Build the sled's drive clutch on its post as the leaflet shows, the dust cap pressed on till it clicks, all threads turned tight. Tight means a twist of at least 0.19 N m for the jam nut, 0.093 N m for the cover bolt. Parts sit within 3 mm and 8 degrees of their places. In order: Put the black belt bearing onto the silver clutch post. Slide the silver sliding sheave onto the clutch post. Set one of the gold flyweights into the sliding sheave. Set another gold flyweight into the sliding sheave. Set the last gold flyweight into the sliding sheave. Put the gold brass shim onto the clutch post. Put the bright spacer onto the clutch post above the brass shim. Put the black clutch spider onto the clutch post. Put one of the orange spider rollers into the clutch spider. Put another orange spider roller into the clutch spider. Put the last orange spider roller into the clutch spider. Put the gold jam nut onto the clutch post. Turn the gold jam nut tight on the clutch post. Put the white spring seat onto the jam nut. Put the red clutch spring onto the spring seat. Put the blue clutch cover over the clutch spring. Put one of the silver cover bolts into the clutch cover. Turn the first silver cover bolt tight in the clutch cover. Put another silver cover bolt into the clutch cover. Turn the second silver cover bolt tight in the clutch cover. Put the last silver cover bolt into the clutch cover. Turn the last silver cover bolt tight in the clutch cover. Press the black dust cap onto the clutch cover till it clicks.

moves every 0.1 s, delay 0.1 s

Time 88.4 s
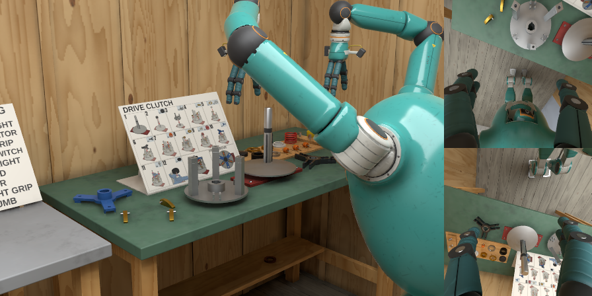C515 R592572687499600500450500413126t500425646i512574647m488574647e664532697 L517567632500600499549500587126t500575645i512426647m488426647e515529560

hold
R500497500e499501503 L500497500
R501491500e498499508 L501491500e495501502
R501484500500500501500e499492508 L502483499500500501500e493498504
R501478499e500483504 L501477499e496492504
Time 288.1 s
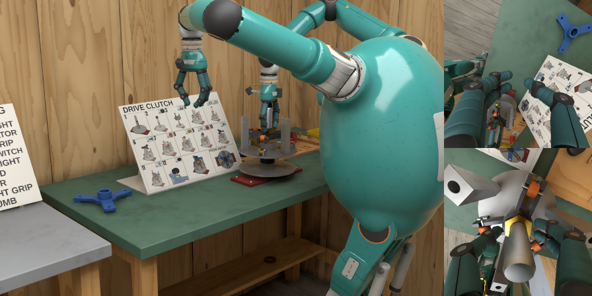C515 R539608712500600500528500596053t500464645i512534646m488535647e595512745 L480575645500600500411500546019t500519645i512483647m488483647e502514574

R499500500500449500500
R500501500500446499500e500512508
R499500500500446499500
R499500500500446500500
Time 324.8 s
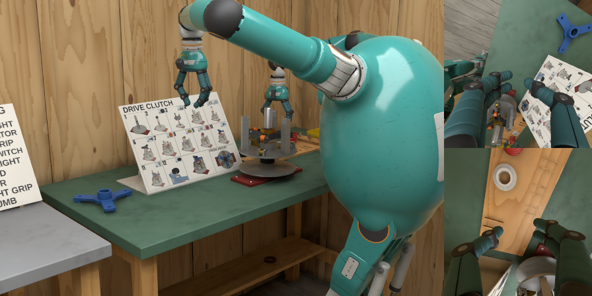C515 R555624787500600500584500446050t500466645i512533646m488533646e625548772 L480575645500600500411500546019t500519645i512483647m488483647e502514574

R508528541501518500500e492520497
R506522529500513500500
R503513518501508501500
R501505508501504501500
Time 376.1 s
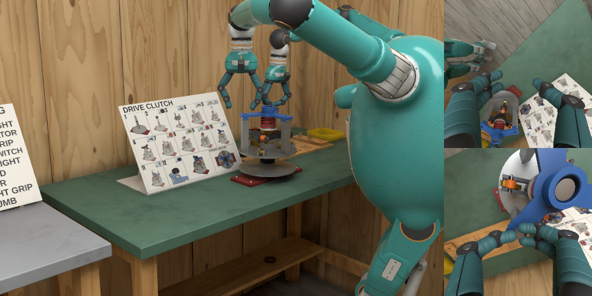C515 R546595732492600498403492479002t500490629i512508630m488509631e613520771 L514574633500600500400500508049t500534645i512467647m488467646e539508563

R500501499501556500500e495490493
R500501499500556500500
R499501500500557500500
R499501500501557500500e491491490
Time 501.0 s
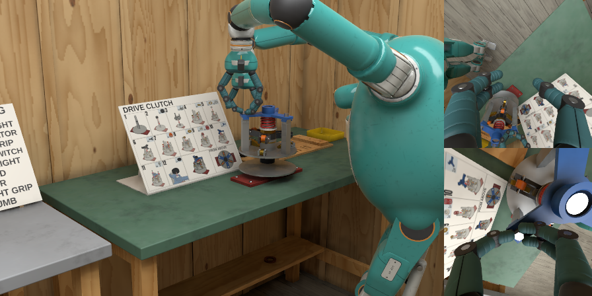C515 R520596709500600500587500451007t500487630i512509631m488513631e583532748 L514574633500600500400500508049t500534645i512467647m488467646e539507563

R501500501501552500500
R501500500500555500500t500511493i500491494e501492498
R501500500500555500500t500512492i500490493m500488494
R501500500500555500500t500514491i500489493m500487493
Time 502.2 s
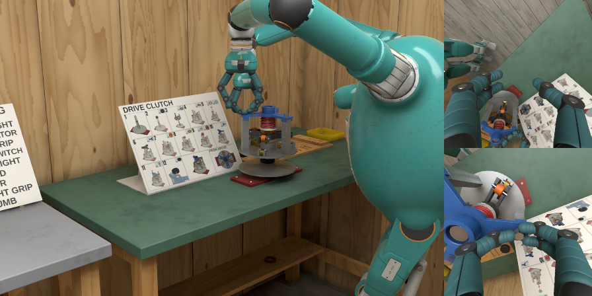C515 R520596708500600500401500485007t500487630i512508631m488513631e584521744 L514574633500600500400500508049t500534645i512467647m488467646e539507563

R501500499500555500500t500514490i500489493m500486492e500491494
R501500499500555500500
R501500499501553500500t500515490i500488493m500485492
R501500499501544500500e500491494
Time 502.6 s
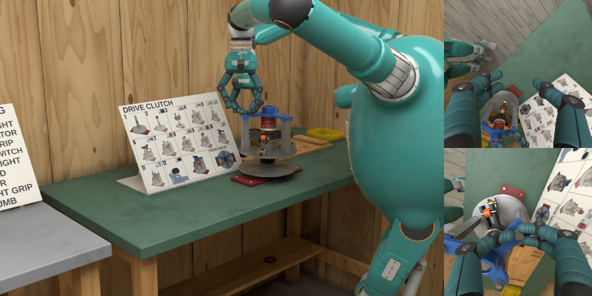C515 R520596708500600500422500562006t500487630i512508631m488514631e584518741 L514574633500600500400500508049t500534645i512467647m488467646e539507563

R501500499500533500500
R501501499500523500500
R501501500500516500500
R501501500500514500500
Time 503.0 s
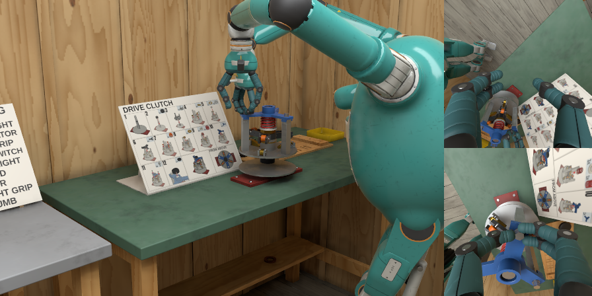C515 R520596708500600500458500591006t500488630i512508631m488514631e584516740 L514574633500600500400500508049t500534645i512467647m488467646e539508563

R501501499500513500500
R501501499500510500500
R501501499500506500500
R501501499500504500500
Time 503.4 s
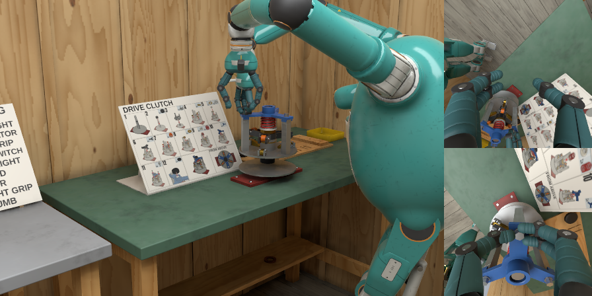C515 R520596708500600500474500596006t500488630i512508631m488514631e584515740 L514574633500600500400500508049t500534645i512467647m488467646e539508563

R501501499500504500500e500497496
R501501500500505499500
R501501500500505500500
R500500500500498500500
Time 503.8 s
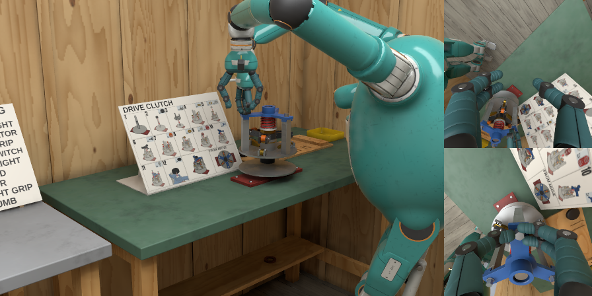C515 R520596708500600500480500598006t500488630i512507631m488514631e584515738 L514574633500600500400500508049t500534645i512467647m488467646e539507563

R500500500500496500500t500514490m500484491
hold
hold
hold
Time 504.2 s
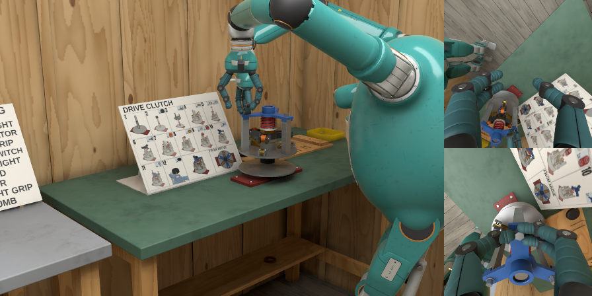C515 R520596708500600500478500598006t500488630i512507631m488514631e584515739 L514574633500600500400500508049t500534645i512467647m488467646e539507563

R500500500500505500500t500511492i500492495m500487492
R500500500500510500500
R500500500500508500500
Rt500512492m500485492
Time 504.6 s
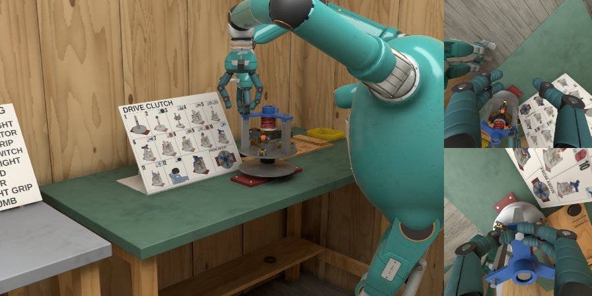C515 R520596708500600500488500599006t500488630i512507631m488514631e584515738 L514574633500600500400500508049t500534645i512467647m488467646e539507563

Rt500514491i500491494m500484491
Rt500514490i500490494m500484490
R500500499500501501500
R500500499500503501500
R500500500500505500500
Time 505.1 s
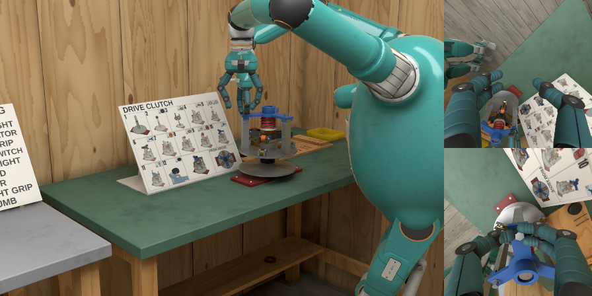C515 R519596708499600500490500599006t500488630i512507631m488514631e584514738 L514574633500600500400500508049t500534645i512467647m488467646e539507563

R500500500500504500500
R500500500500502500500
hold
Rt500514491i500495498
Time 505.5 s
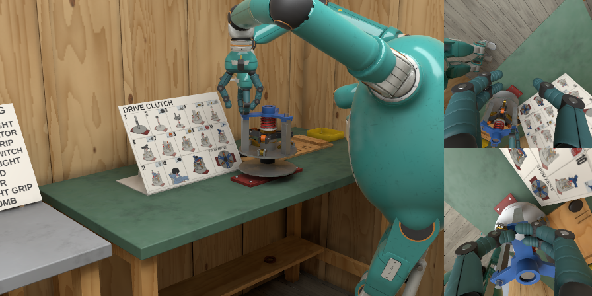C515 R520596708500600500493500600004t500488630i512503630m488514631e584514738 L514574633500600500400500508049t500534645i512467647m488467646e539507563

Rt500511493i500498499m500487493
Rt500504498i500499500m500495498
Rt500499500i500500499m500501500
Rt500498500i500502500m500502500
Rt500496500i500503500m500504500
Rt500495500i500505500m500505500
R501500500t500493500i500513500m500507499
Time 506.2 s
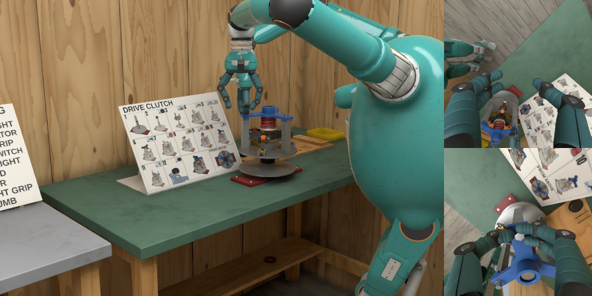C515 R519596708500600500493500600010t500485630i512506630m488517631e584514738 L514574633500600500400500508049t500534645i512467647m488467646e539507563

Rt500493500i500515500m500507499
Ri500514501m500503500
Ri500505501m500498500
Rt500500499i500499501m500496500
